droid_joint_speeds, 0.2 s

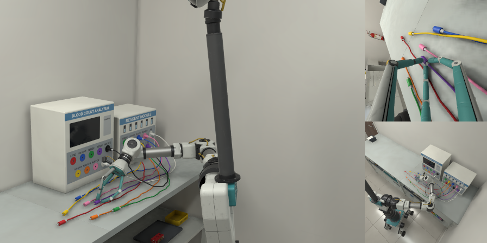R joints 79 80 -75 99 -48 57 -68, 578 -234 915, 26 74 -62, -20 -58 -79, 16, tips 0 -15 200, 12 7 199, -13 7 199. Torso joints 223. Base. Camera -2 1280 1660, 15 -96 -23, -98 -17 6

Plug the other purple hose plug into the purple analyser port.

[0.04, -0.02, -0.05, 0.01, -0.01, -0.02, 0.02, 0.90, 0.000, 0.000, 0.000, 0.000, 0.000, 0.000, 0.000, 0.000, 0.000, -0.001, 0.000, 0.000, 0.00]
